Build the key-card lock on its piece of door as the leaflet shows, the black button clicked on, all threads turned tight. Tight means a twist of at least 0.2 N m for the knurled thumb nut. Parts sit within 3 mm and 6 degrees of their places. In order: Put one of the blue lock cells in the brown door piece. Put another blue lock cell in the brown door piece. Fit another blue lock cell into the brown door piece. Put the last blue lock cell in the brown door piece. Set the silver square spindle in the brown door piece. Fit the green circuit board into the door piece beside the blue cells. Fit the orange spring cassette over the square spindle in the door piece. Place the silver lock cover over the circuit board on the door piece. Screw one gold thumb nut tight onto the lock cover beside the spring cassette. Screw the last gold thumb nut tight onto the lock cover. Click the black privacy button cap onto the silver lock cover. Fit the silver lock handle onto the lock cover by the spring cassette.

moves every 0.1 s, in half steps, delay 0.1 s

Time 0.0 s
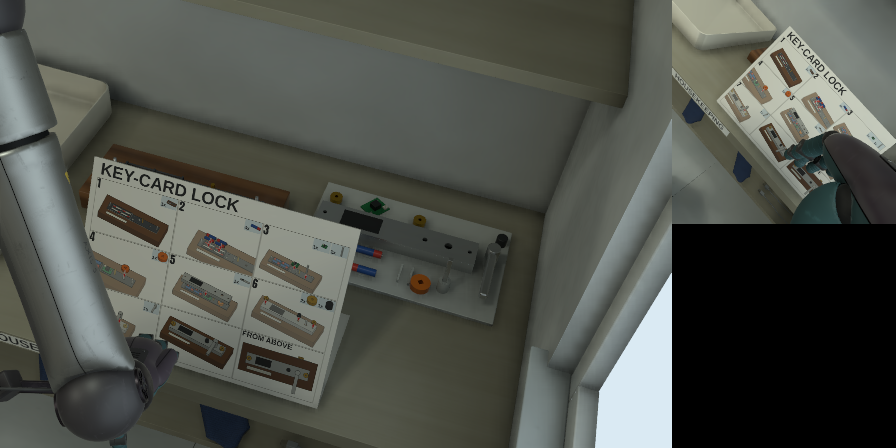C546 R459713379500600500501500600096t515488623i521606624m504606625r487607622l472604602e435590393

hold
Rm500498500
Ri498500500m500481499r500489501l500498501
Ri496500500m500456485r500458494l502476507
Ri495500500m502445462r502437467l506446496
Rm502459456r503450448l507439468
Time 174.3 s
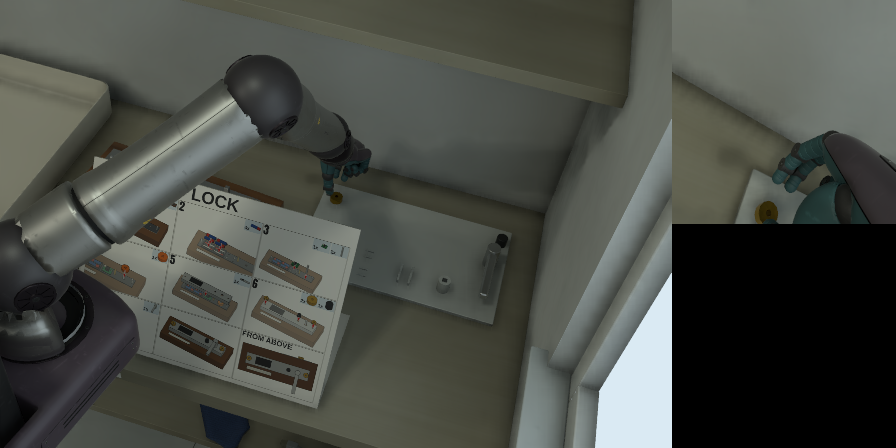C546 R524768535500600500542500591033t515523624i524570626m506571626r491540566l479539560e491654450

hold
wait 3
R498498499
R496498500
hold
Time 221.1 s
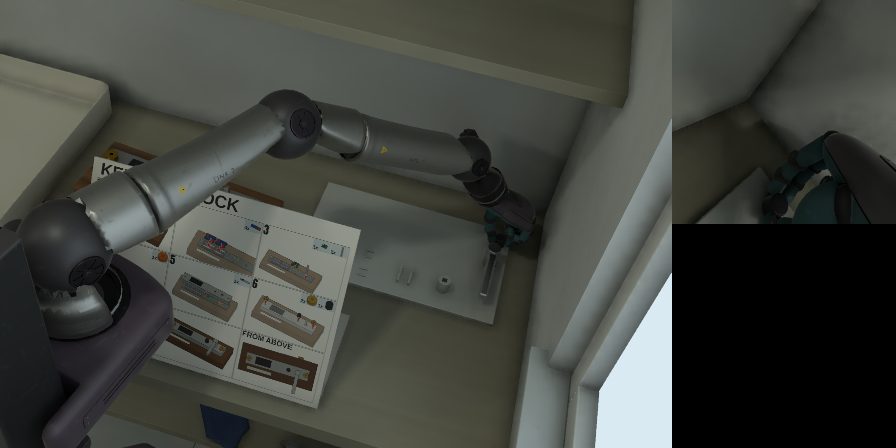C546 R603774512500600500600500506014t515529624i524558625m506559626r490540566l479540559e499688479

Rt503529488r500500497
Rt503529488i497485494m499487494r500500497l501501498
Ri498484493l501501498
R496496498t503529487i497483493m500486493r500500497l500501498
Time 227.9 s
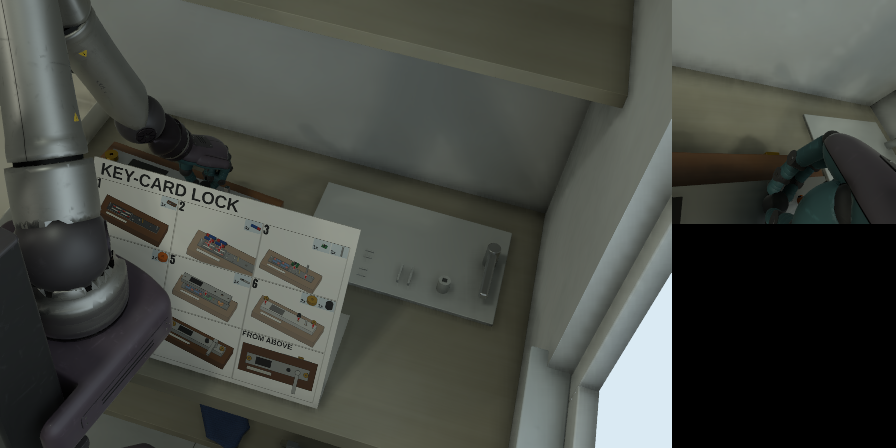C546 R465758518499600501583500555011t515533624i525557625m507559625r490543556l478542551e418626474

hold
hold
R499504497
R499508497
R499510497
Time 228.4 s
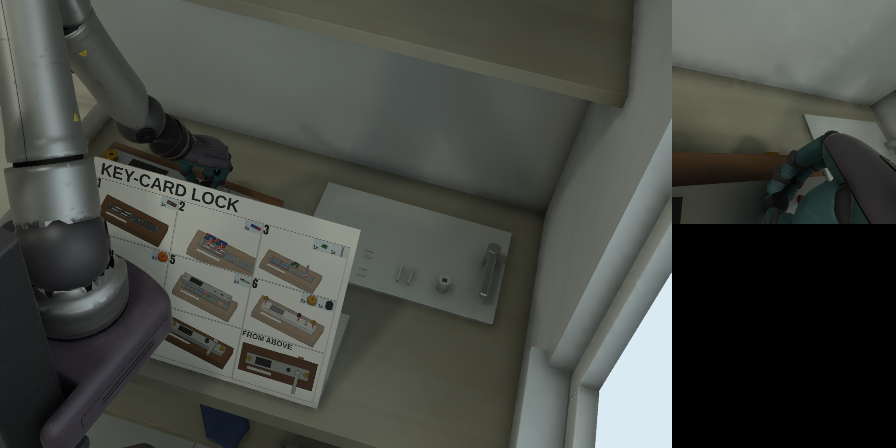C546 R464758518499600501583500555010t515533624i525557625m507560625r490543556l478542551e418626474

R499514497
R499516497
R499520497
R499524497
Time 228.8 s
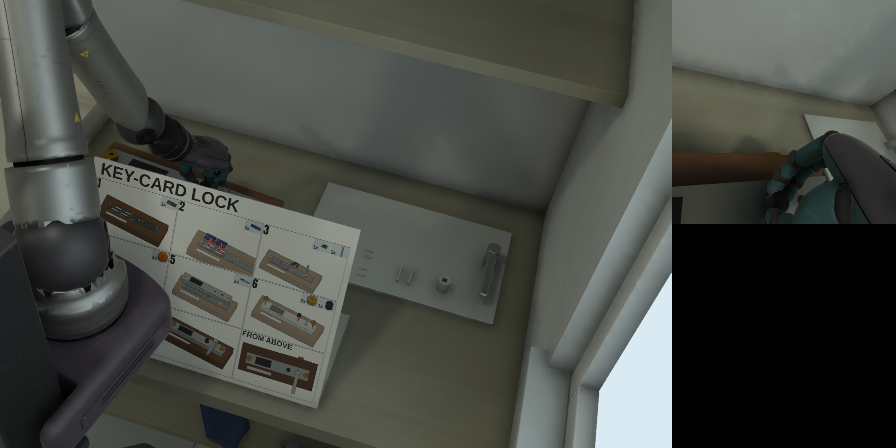C546 R464758518500600502583499555011t515533624i525557625m507559625r490543556l478542551e419626475

R499526497
hold
hold
hold
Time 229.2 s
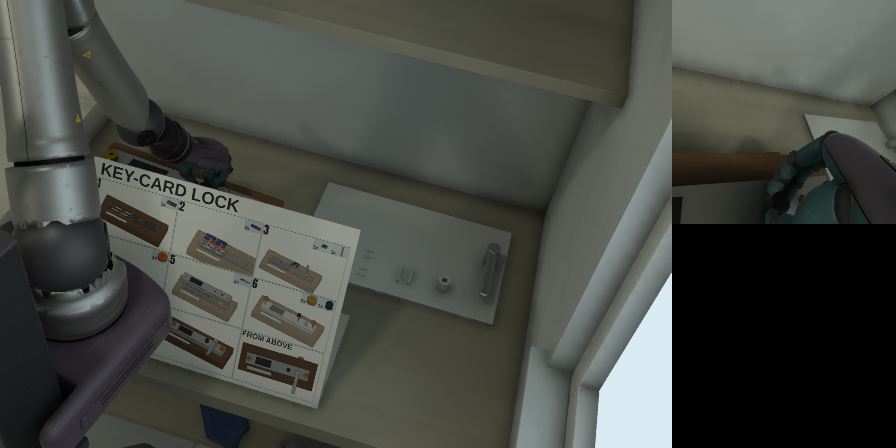C546 R465758518500600502583499555011t515532624i525557625m507559624r490543556l478542551e420626475

hold
R499518497
R499514497
R499510497
R499508497
R499504497
R499500497
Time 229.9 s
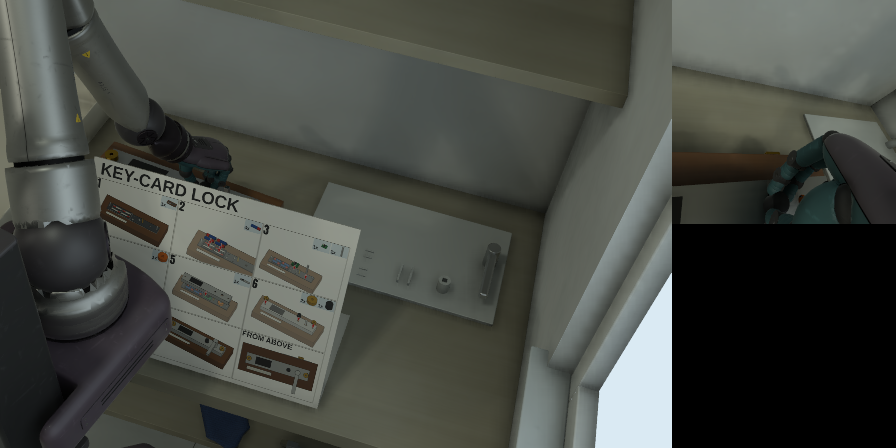C546 R465758518499600502583500555011t515532624i525557625m507559625r490543556l478542551e419626475

R499496497
R499494497
R499494497i496484493
hold
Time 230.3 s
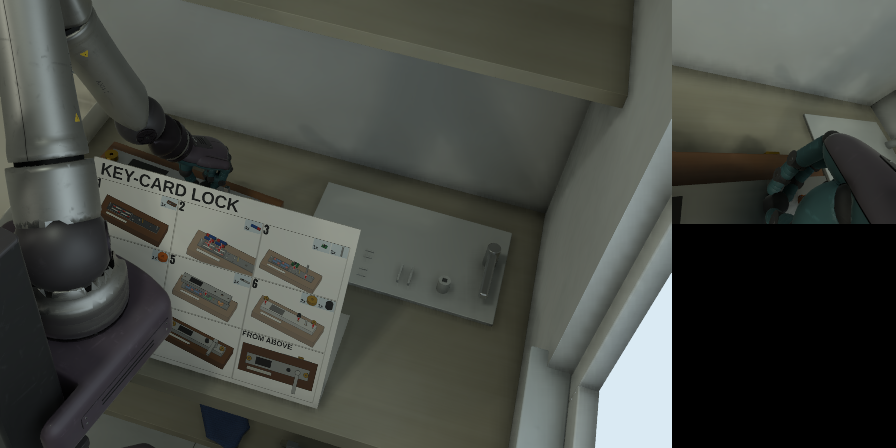C546 R465758517499600501583500556011t515533624i525557625m507559625r490543556l478542551e418626474

hold
hold
R501498498
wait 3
Rt503527489i496486494m498486493
Rt501512497i498494498m499494498
Rt500499500i500501500m500501500
Rt500497500i500503500m501503500
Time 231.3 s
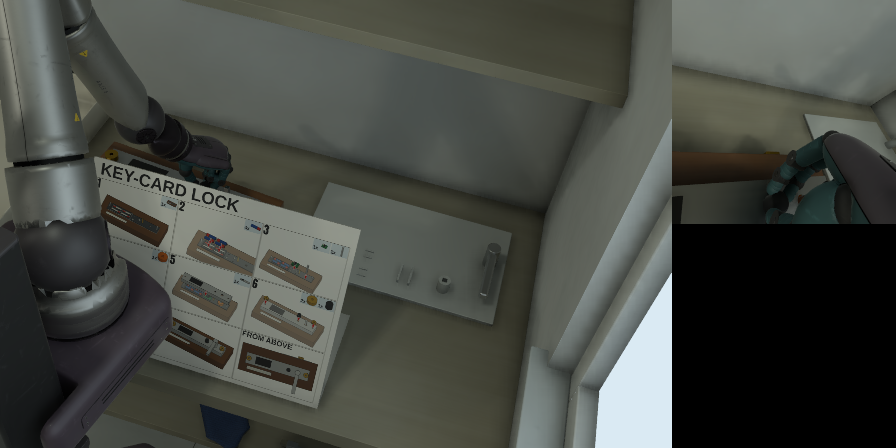C546 R464758517499600501583500556011t515532624i525557625m506560625r490543556l478542551e418626474

Rt500496500i500505500m501505500
Rt500493500i500510500m500508500r500499504l500499503
R500500496t500496500i499509500
Ri499505500m499503500r500498507l501498506
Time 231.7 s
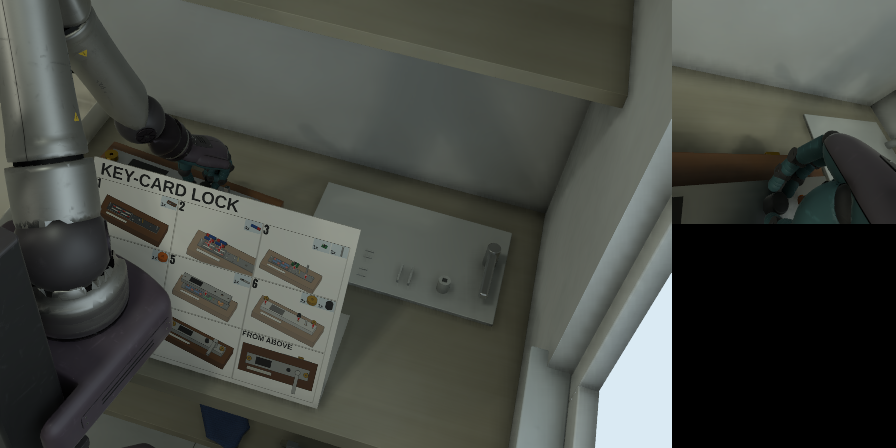C546 R464758518499600501583500556022t515527624i525563625m507565625r490542556l478542551e418626474

R502498496i499501500l500499503
R502478496r500500503l500500503
R505454496500502500500m500499500r500500502l500500502
R521440482500512500500r500500502e446482453
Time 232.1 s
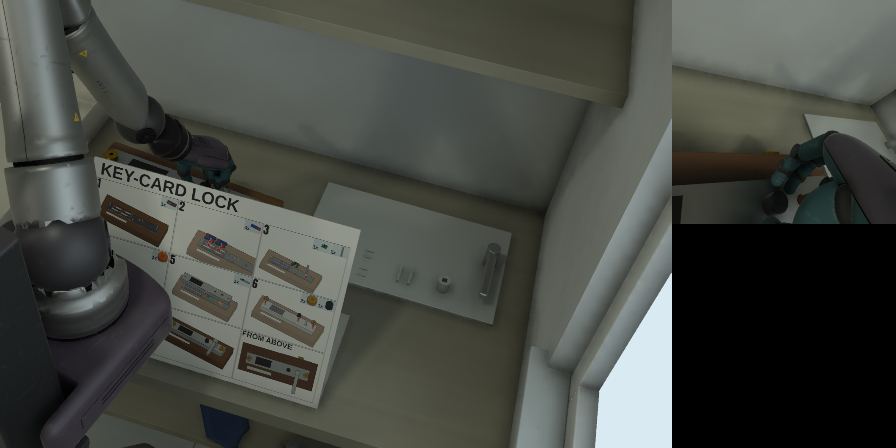C546 R465757517499600501583500555028t515525624i524568625m506569625r490541563l478540556e418625474

R546444461500526500500
R574456442500540500500r500500502l501500501
R598470423500552500500
R611482412497560501500
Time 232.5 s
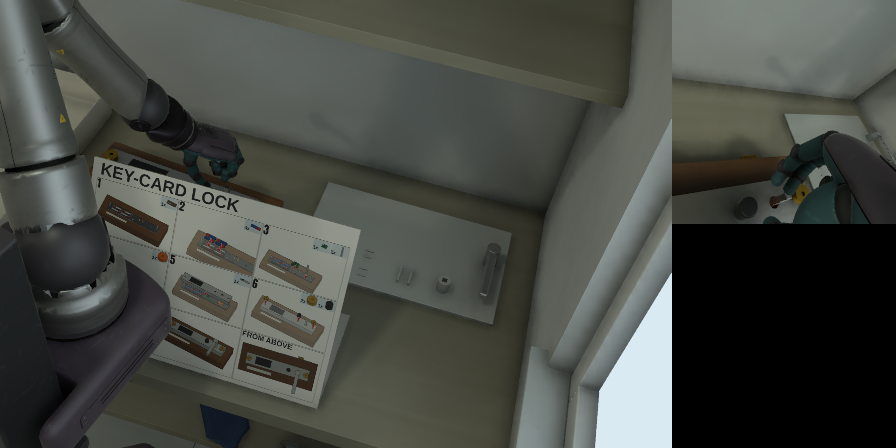C546 R470749513500600501588500547028t515525624i524568625m506568625r490541565l478540558e414622467

R618490412497564501500l500499501e574488501
R624498417498564499500e574500515
R630506427498564499500e574514531
R636516437498562499500
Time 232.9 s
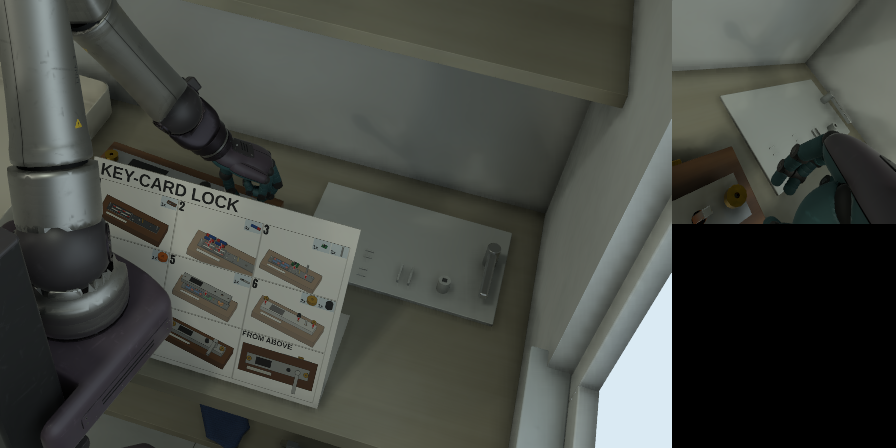C546 R487747501499600500599500516028t515525624i524568625m506568625r490541566l479539559e426619466

R639524448500562500500
R644530457500560500500
R644534464500558500500
R645536467500556500500e615556539
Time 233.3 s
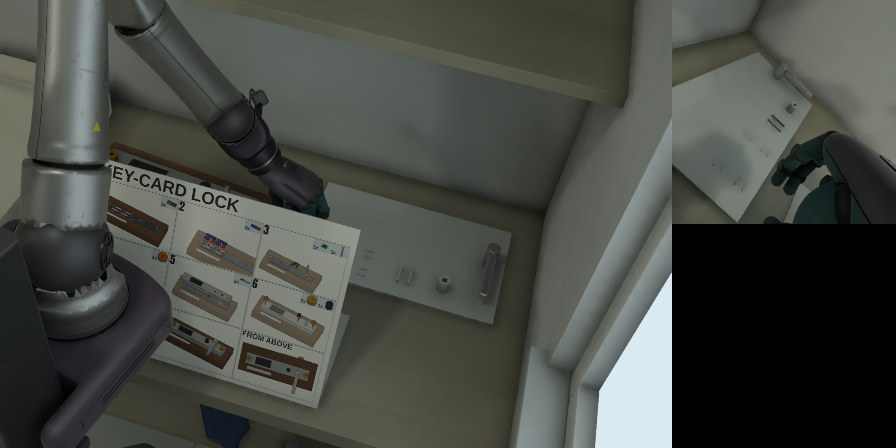C546 R509750492500600500598500482028t515525624i524568625m506568625r490541566l478539560e440623472

R644536469500556500500
R644534473500550500500
R645530480500538500500
R647524489501524498500
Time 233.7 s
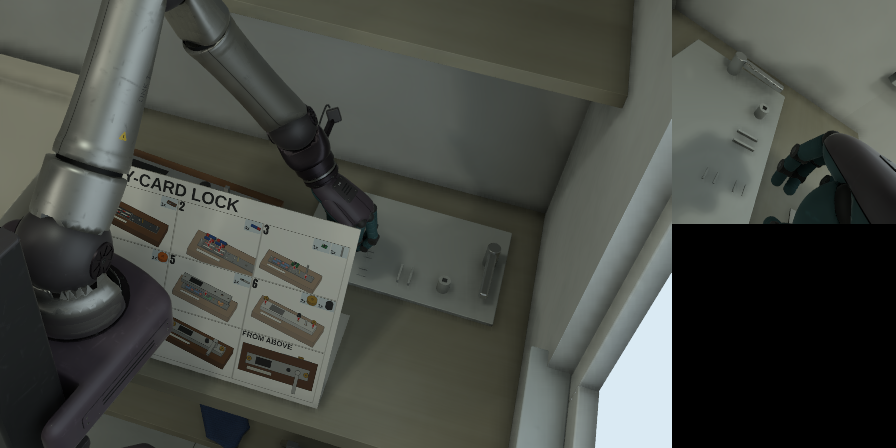C546 R531755488499600500589500454028t515525624i524568625m506568625r490541566l478539560e459631478

R649518498501508498500
R648512507501494498500
R649508515501482498500
R649504519501474498500
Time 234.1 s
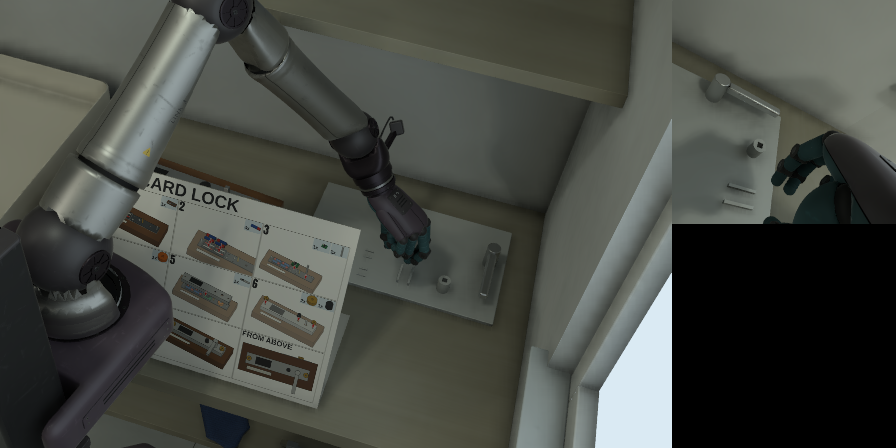C546 R554759487499600500584500446028t515525624i524568625m506568625r490541566l478539560e476640476

R649504519501470498500
R642502520501470498500
R631504518501474498500
R610504516501478498500
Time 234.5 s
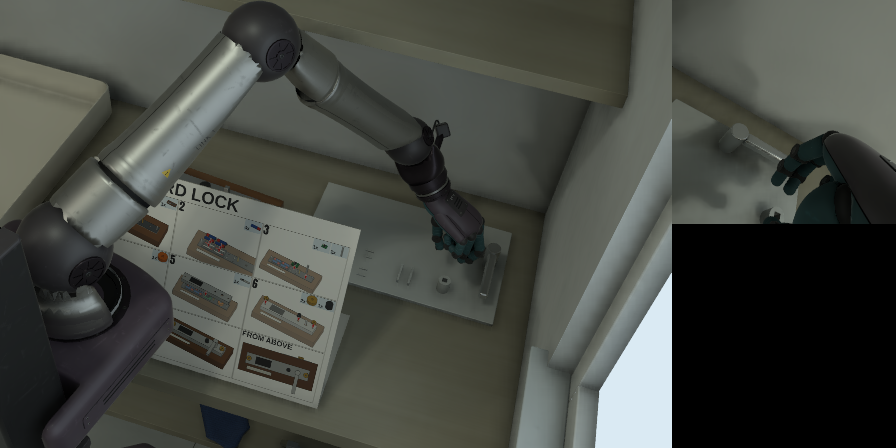C546 R577760490499600500591500459028t515525624i524568625m506568625r490541566l478539560e491649470

R583508511501482498500
R555508507
hold
hold
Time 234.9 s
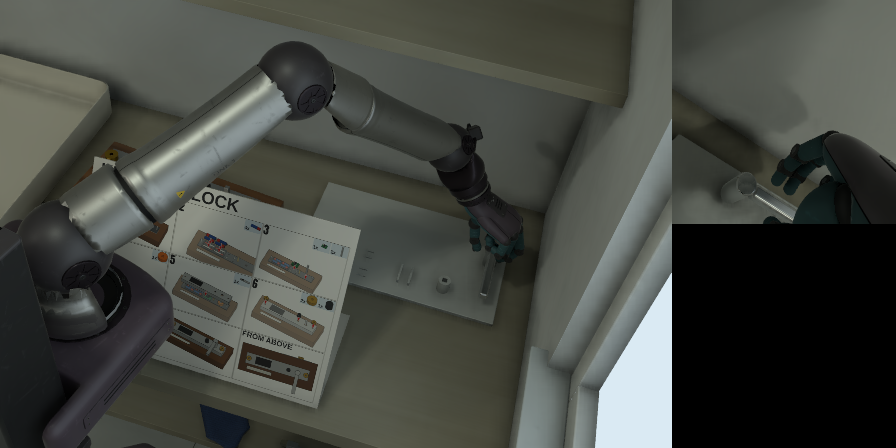C546 R592761492500600500595500468028t515525624i524568625m506568625r490541566l478539560e501658464

hold
hold
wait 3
R496498503
hold
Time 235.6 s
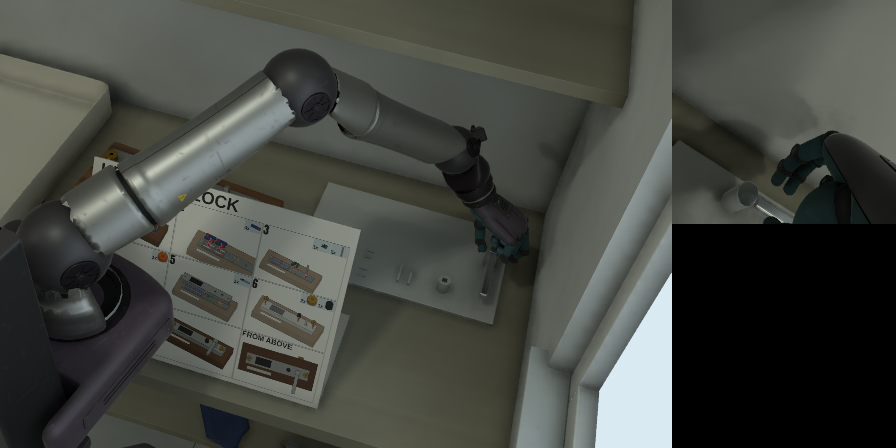C546 R594762493500600500595500469028t515525624i524568625m506568625r490541566l478539560e502660464

hold
R496498500
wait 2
R498498499
hold
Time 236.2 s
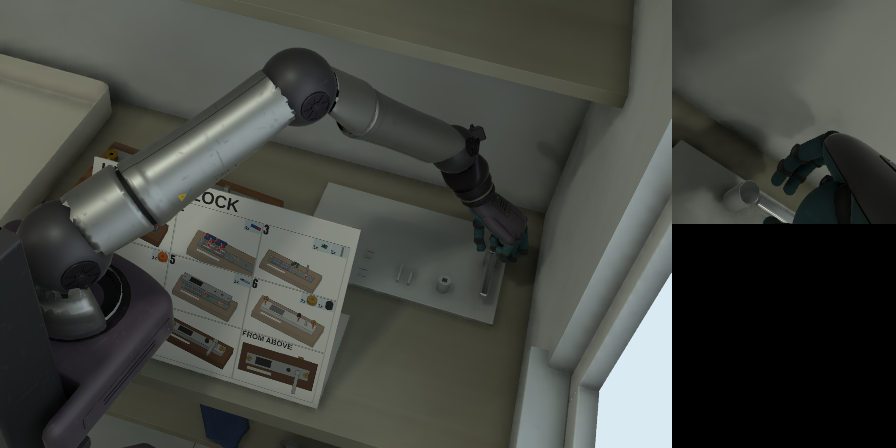C546 R594762493500600500595500469028t515525624i524568625m506568625r490541566l478539560e502659464

R498504499500498500500
R499510497500496500500
R499520497
R499526497
R499528497
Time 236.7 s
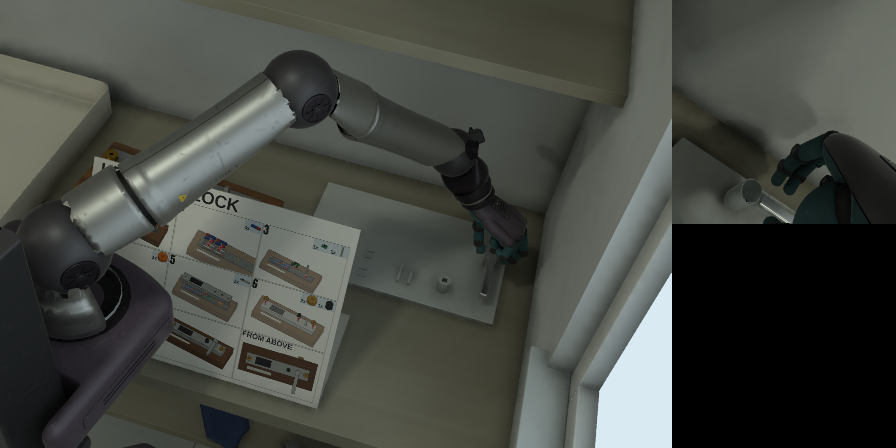C546 R594764493500600500596500471028t515525624i524568625m506568625r490541566l478539560e502660464

R498526499e500520513
R498520499
R497516501
hold
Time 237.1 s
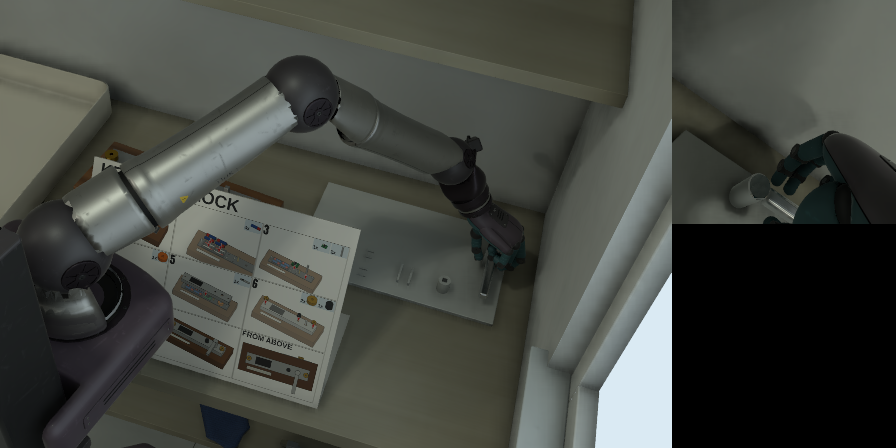C546 R594768493500600500596500471028t515525624i524568625m506568625r490541566l478539560e503663466

hold
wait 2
Rt500504501i499495500m500495500
hold
Rt500504500i500495500m500494500
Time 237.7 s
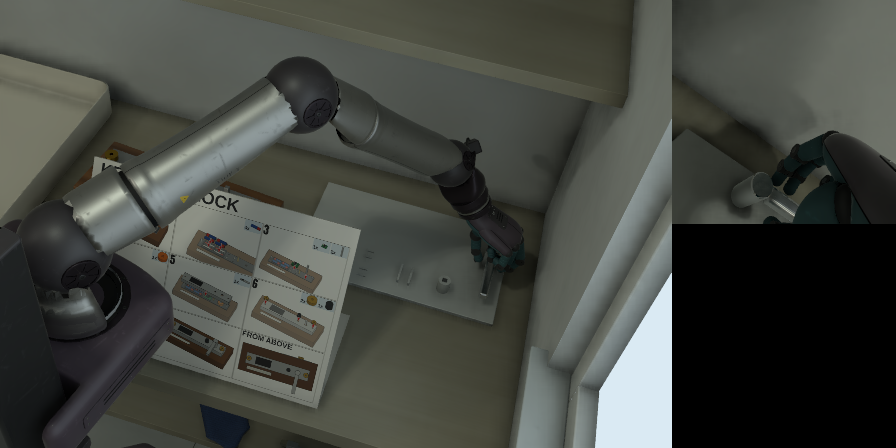C546 R594769493500600500596500471026t515526624i524567625m506567626r490541566l478539560e503664466

Rt500506500i500495500m500494500
Rt500506500i500495500m500494500
Rt500505500i500494500m500494500
Rt500505498i500497499m500497498
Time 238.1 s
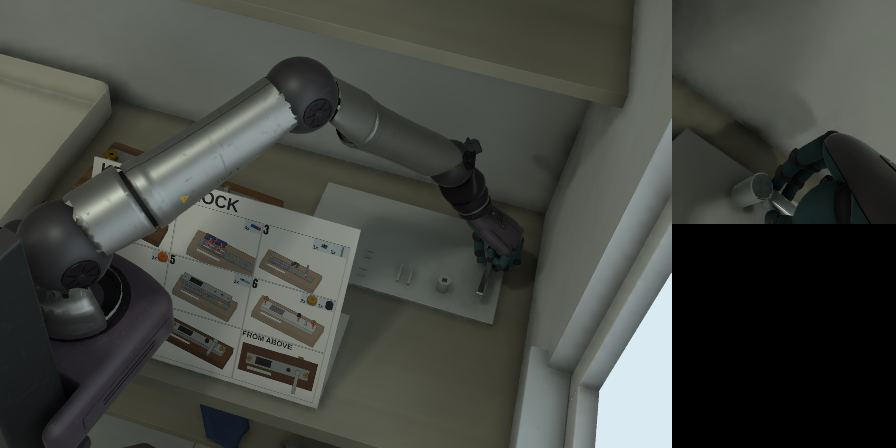C546 R594769493500600500596500471014t515531625i524561626m506560626r490541566l478539560e503664466

Rt502518493i498492496m499492495r500500498l500500498
Rt503530487i497487494m499487493r500500497l501500497
Rt504533485i497484494m499485492
R499486497i498484494m499484492r500500497l501501497
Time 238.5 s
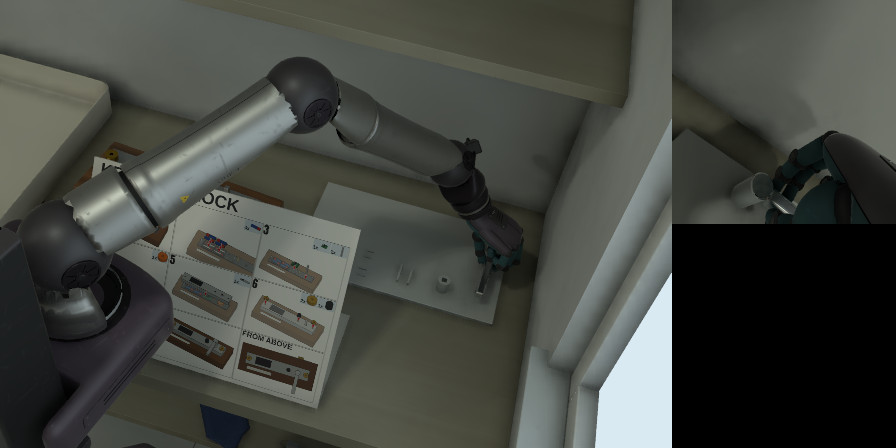C546 R594769493500600500596500471011t515533624i523559625m506558625r490541565l479539558e503664466

R499466497r500500497
R493440496l500500498
R476418494r500500497l500500498
R451410485
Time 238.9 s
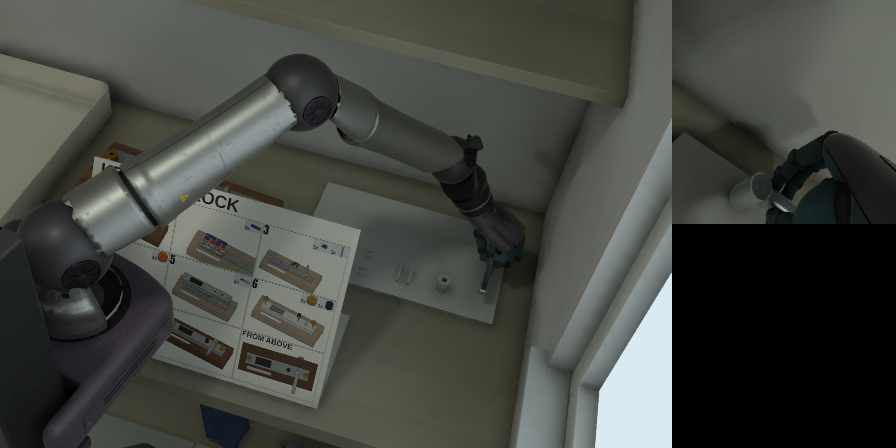C546 R594766493500600500596500471010t515534624i525559625m507559625r490541561l479540555e502662465

R421420478500498500500r500501497l500501498
R397436472e427398501
R382452470
R374460473r500501498l500501499
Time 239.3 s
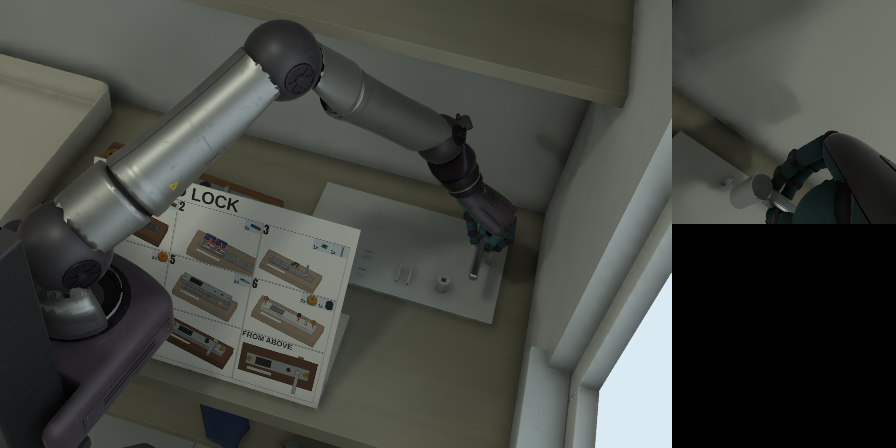C546 R585753490500600500596500472010t515534624i525559625m508559625r490541558l479540553e495647463

R369464477
R368468483
R367472489e407438509
R368474497e406446510
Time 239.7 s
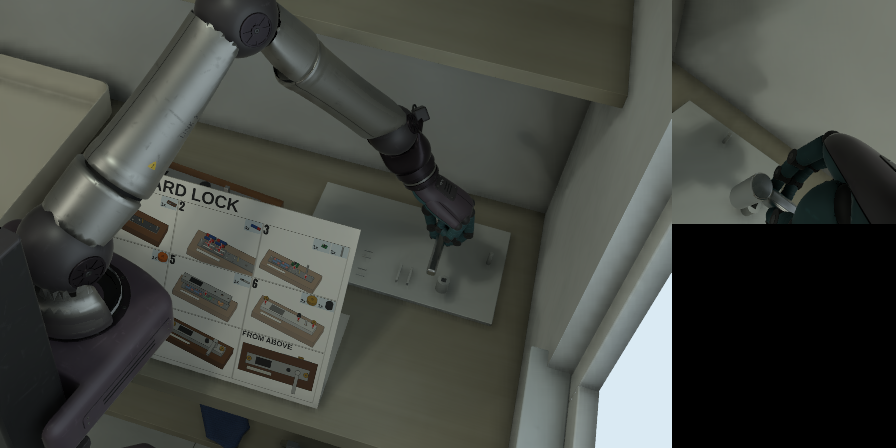C546 R565748487501600500596499472010t515534624i525559625m508559625r490542556l478541551e481634465

R367476503
R366478505499502502500
R367480506
R367480506
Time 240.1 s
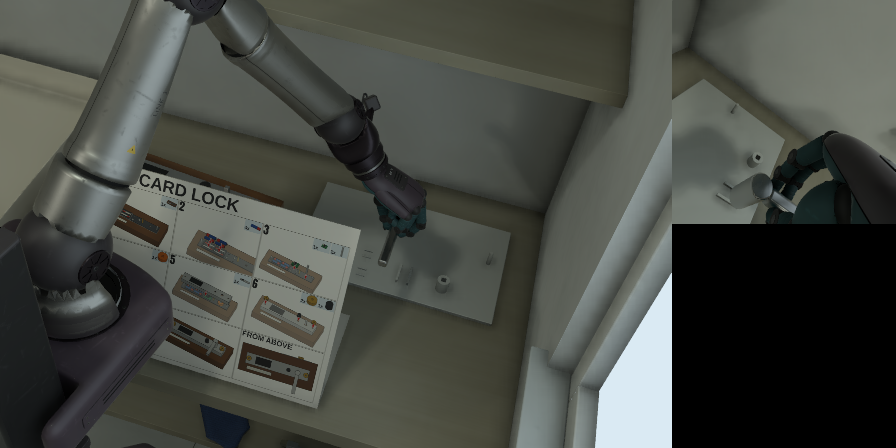C546 R545744487501600500596500472010t515534624i525559625m508559625r490542556l478541551e466625466

R367480506e416464482
R366480507500502500500
R367480510
R370478518499504502500
